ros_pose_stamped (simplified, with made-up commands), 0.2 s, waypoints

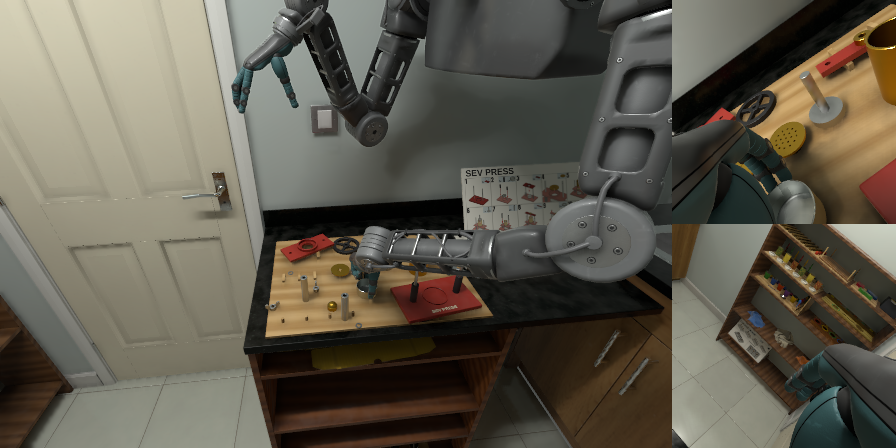R 412 -206 1342, 0 0 -100, 100 0 0, 96, tips 15 -12 123, 21 106 124, 4 106 125, -13 107 122. L 234 -38 897, 0 0 -100, 16 99 0, 56, tips 15 -12 124, 24 -83 125, 6 -83 125, -10 -41 66. Base. Camera 515 525 1465, -28 -81 -51, -94 34 -2
right_pose: {position: {x: 0.4115, y: -0.2055, z: 1.3417}, orientation: {x: -0.707, y: -0.707, z: 0.001, w: 0.000}}
right_gripper: {position: 0.0960}
right_thumb: {thumb_x: 0.0149, thumb_y: -0.0120, thumb_z: 0.1231}
right_index: {index_x: 0.0211, index_y: 0.1056, index_z: 0.1242}
right_middle: {middle_x: 0.0039, middle_y: 0.1063, middle_z: 0.1253}
right_ring: {ring_x: -0.0126, ring_y: 0.1067, ring_z: 0.1216}
left_pose: {position: {x: 0.2339, y: -0.0381, z: 0.8971}, orientation: {x: -0.078, y: -0.997, z: -0.001, w: 0.001}}
left_gripper: {position: 0.0558}
left_thumb: {thumb_x: 0.0148, thumb_y: -0.0121, thumb_z: 0.1240}
left_index: {index_x: 0.0237, index_y: -0.0830, index_z: 0.1251}
left_middle: {middle_x: 0.0060, middle_y: -0.0828, middle_z: 0.1253}
left_ring: {ring_x: -0.0100, ring_y: -0.0406, ring_z: 0.0657}
base: {forward: 0.0000, left: 0.0000, turn_left: 0.000}

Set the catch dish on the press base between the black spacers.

right_pose: {position: {x: 0.4116, y: -0.2057, z: 1.3418}, orientation: {x: -0.707, y: -0.707, z: 0.001, w: 0.000}}
left_pose: {position: {x: 0.2332, y: -0.0400, z: 0.8971}, orientation: {x: -0.077, y: -0.997, z: 0.000, w: 0.002}}
left_gripper: {position: 0.0500}
left_thumb: {thumb_x: 0.0149, thumb_y: -0.0174, thumb_z: 0.1240}
left_index: {index_x: 0.0237, index_y: -0.0798, index_z: 0.1254}
left_middle: {middle_x: 0.0065, middle_y: -0.0798, middle_z: 0.1253}
left_ring: {ring_x: -0.0100, ring_y: -0.0406, ring_z: 0.0648}
base: {forward: -0.0005, left: 0.0001, turn_left: 0.000}
